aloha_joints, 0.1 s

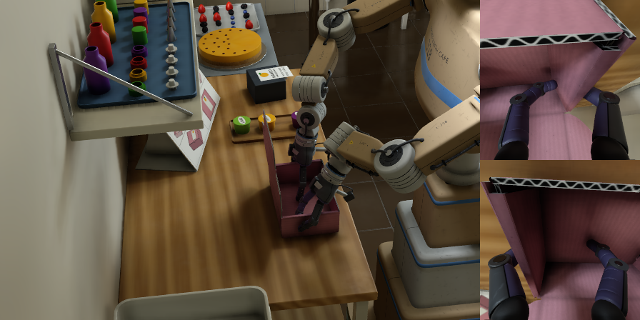R joints 72 -2 -108 59 -60 -16 60, 438 -78 18, 19 1 -98, -2 100 1, 84, tips 0 -48 146, 0 52 146. L joints 54 6 -85 75 -60 -67 51, 454 101 35, 55 12 -83, -7 99 10, 17, tips 0 23 143, 0 -11 140. Torso joints 588. Base. Camera 660 1454 1237, -4 -81 -59, -99 9 -6
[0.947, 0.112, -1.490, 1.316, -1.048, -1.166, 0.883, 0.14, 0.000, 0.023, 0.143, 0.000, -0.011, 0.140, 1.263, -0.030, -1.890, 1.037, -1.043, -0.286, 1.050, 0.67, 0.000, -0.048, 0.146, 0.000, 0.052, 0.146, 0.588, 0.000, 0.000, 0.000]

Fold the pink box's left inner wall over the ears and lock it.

[0.930, 0.061, -1.478, 1.221, -1.068, -1.183, 0.881, 0.02, 0.000, -0.006, 0.131, 0.000, 0.012, 0.130, 1.250, -0.068, -1.912, 0.981, -1.057, -0.285, 1.041, 0.55, 0.000, -0.049, 0.146, 0.000, 0.041, 0.148, 0.587, 0.000, 0.000, 0.000]
